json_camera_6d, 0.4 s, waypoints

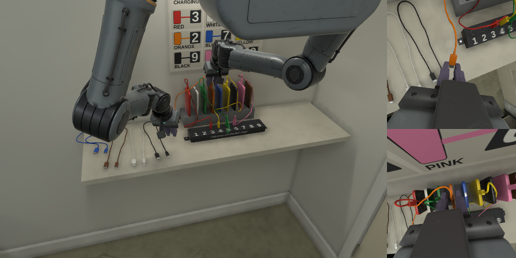R 80 -204 1281, -14 45 88, 97 -13 23, 21. L -84 11 1129, 16 51 85, 97 9 -24, 15. Base. Camera 1514, 1 -83 -56
{"right": {"position": [0.080, -0.204, 1.281], "rotation": [-0.219, -0.882, 0.417, 0.965, -0.133, 0.225], "gripper": 0.021}, "left": {"position": [-0.084, 0.011, 1.129], "rotation": [0.197, -0.858, 0.475, 0.967, 0.090, -0.239], "gripper": 0.015}, "base": [0.000, 0.000, 0.000]}

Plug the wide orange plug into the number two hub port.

{"right": {"position": [0.084, -0.211, 1.261], "rotation": [-0.222, -0.886, 0.407, 0.963, -0.136, 0.231], "gripper": 0.021}, "left": {"position": [-0.086, -0.006, 1.126], "rotation": [0.193, -0.942, 0.273, 0.950, 0.110, -0.293], "gripper": 0.000}, "base": [0.000, 0.000, 0.000]}
